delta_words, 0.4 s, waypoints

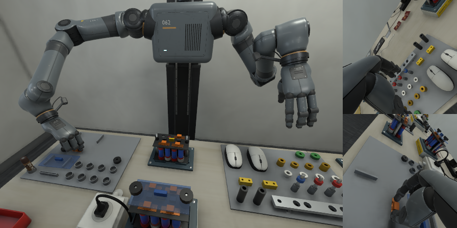R -388 423 449, 0 100 0, 87 0 -49, 8, tips 17 29 124, 25 63 125, 6 44 75, -13 40 66. L 355 244 410, 28 96 10, 21 -16 96, 96, tips 17 13 122, 29 -106 123, 6 -107 125, -18 -107 121. Base. Camera 1190, -1 52 85, 100 2 0

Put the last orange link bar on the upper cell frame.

R near 1 close 4t500504500i499496500m500500500r500500500 L right 0 B500500500
